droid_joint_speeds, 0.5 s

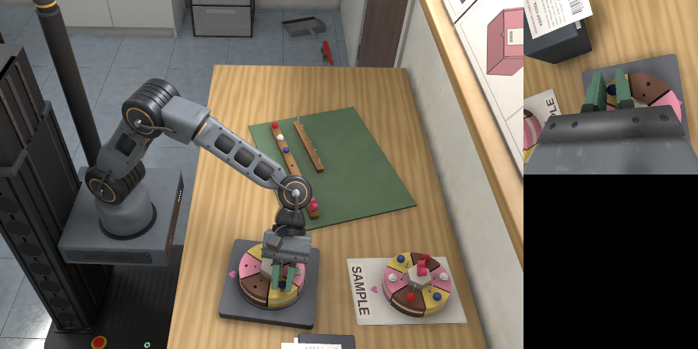R joints 23 24 91 -51 63 -81, 486 -316 97, -10 -70 -71, -99 14 0, 17. Torso joints 283. Base. Camera 467 -886 1002, -3 70 -72, 100 4 0

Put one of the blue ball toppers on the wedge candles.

[0.00, 0.02, 0.04, -0.02, -0.04, 0.05, 0.85, 0.000, 0.000, 0.000, 0.000]
